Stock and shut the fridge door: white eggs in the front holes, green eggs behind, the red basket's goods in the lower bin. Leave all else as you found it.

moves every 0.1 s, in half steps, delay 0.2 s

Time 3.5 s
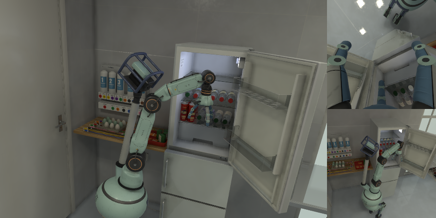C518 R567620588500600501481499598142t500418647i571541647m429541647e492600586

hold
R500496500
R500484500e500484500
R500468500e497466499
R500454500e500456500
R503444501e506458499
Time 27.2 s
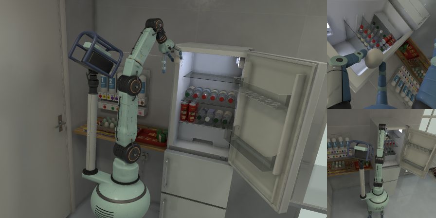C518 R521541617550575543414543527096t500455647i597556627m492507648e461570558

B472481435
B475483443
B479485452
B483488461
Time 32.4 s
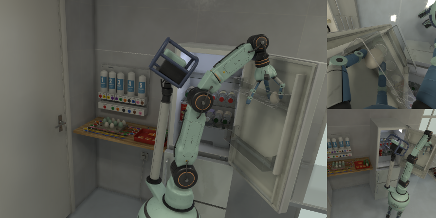C518 R628563520539592495437531571096t500455647i597556627m492507648e547570513

R498512498498500504500
R498508500
hold
hold
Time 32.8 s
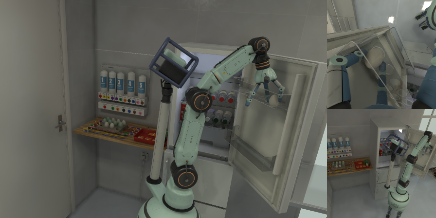C518 R627567520535593494436529571096t500455647i597556627m492507648e545570513

hold
Rt500488500m496502500
Rt500486500
Rt500486500
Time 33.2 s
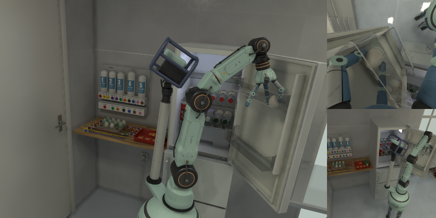C518 R627567520535593493436529571096t500455647i597556627m492507648e545570513

Rt500495499m497502500
Rt500503500m498500499
Rt500506500
Rt500505500m499499499
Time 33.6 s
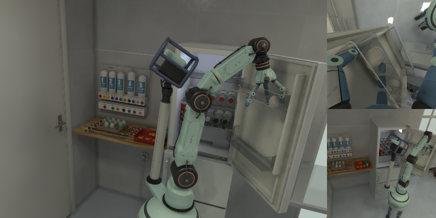C518 R627567520535593494436529571108t500441646i597556627m488509648e545570513

Rt500503500
Rt500502500
Rt500502500
Rt500501500
hold
R500498500t500499500
R500488500502502496500
R500478502504502492500
R502464502504500488500
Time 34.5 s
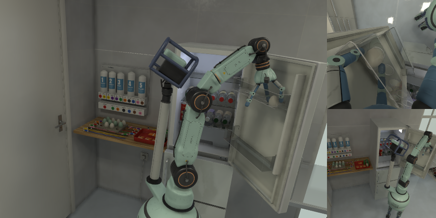C518 R627567520535593494436529571103t500448646i597556627m487508647e545570513

R506452504506500482500
R508440504508500476500
R504432502507500472500
R488432496507500470500
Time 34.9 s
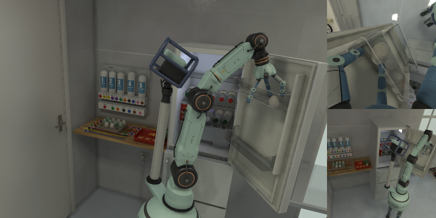C518 R628559520544590496439532573104t500447646i597556627m487508647e547570513

R472436491507500470500
R462450485506500476500
R462468485504500486500
R478484492502500494500
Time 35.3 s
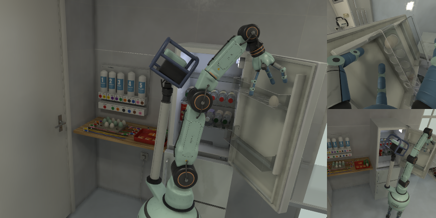C518 R627544520562579501447540575104t500447646i597556627m487508647e544570513

R494494498500500498500
R502500500
hold
Rt500498500m506496500
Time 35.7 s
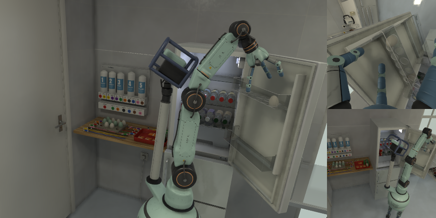C518 R621540518567574503450543575104t500447646i597556627m487508647e539570513

hold
hold
hold
hold
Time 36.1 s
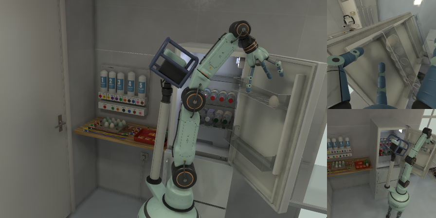C518 R621540518567574502450543575102t500446646i597556627m491506647e539570513

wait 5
B500501502
B499504509
B498508519
B497513529
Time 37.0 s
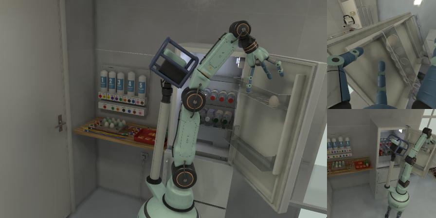C518 R622540518567574503450543575100t500446646i597556627m493504647e539570513

B496517538
B495520547
B495524556
B494527563
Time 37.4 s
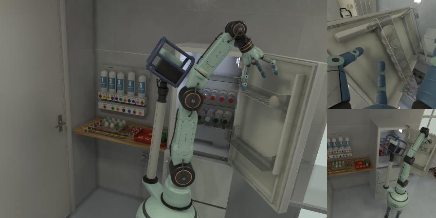C518 R618540529566574508444543571100t500446646i597556627m493504647e535570517

B493529569
B491531573
B491533577
B491534579
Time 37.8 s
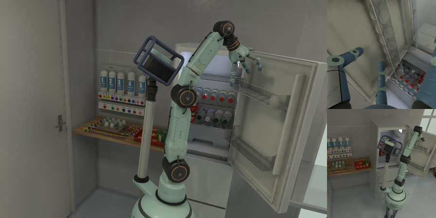C518 R604540555563574522430543558100t500446646i597556627m493504647e524570527

B491534581
B491534580
B491534579
B491533576
